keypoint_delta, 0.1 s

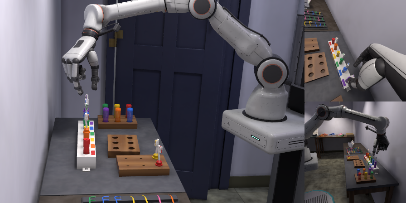R -225 398 1512, 20 98 -5, -62 9 -78, 28, tips 22 31 177, 22 100 178, 9 61 103, -14 56 91, -31 57 83. Base. Camera 588, 2 28 96, 100 -6 0

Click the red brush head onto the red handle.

R535491464496501495503499500t500503500i500499500m500501502r500500502l501499501 B500500500
